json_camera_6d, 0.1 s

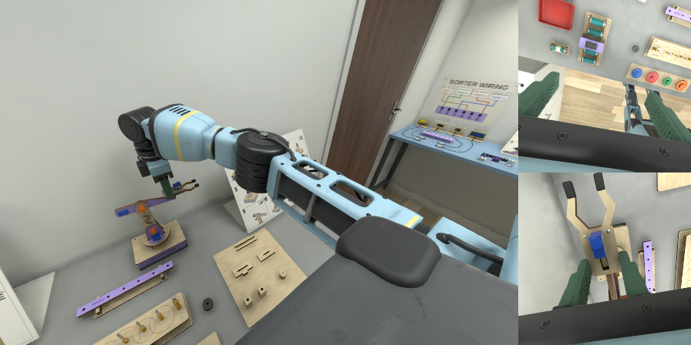R -278 55 562, 1 82 58, 58 47 -66, 36. L -517 169 39, 0 82 57, 80 -34 49, 110. Base. Head -37 35. Camera 579, 0 -82 -57
{"right": {"position": [-0.278, 0.055, 0.562], "rotation": [0.812, -0.341, 0.473, 0.583, 0.468, -0.664], "gripper": 0.036}, "left": {"position": [-0.517, 0.169, 0.039], "rotation": [-0.597, -0.461, 0.656, 0.802, -0.342, 0.489], "gripper": 0.110}, "base": [0.000, 0.000, 0.000], "head": [-0.641, 0.609]}

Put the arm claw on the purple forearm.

{"right": {"position": [-0.278, 0.055, 0.563], "rotation": [0.812, -0.331, 0.480, 0.583, 0.466, -0.665], "gripper": 0.001}, "left": {"position": [-0.517, 0.169, 0.040], "rotation": [-0.597, -0.461, 0.656, 0.802, -0.342, 0.489], "gripper": 0.110}, "base": [0.000, 0.000, 0.000], "head": [-0.641, 0.609]}
